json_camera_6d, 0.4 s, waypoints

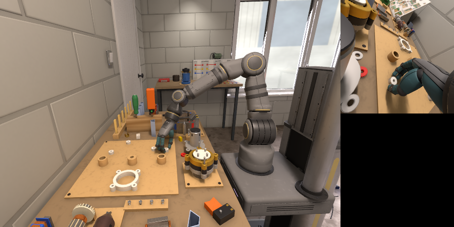R -17 144 705, 3 94 33, -69 26 -67, 24, tips 13 21 104, 20 58 105, 5 58 105. Base. Camera 383, -3 -94 -33
{"arm": {"position": [-0.017, 0.144, 0.705], "rotation": [0.720, 0.205, -0.663, -0.693, 0.260, -0.672], "gripper": 0.024, "thumb": [0.013, 0.021, 0.104], "index": [0.020, 0.058, 0.105], "middle": [0.005, 0.058, 0.105]}, "base": [0.000, 0.000, 0.000]}

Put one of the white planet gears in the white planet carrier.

{"arm": {"position": [-0.016, 0.146, 0.706], "rotation": [0.719, 0.206, -0.664, -0.694, 0.260, -0.671], "gripper": 0.022, "thumb": [0.013, 0.024, 0.104], "index": [0.020, 0.055, 0.105], "middle": [0.005, 0.056, 0.105]}, "base": [0.000, 0.000, 0.000]}
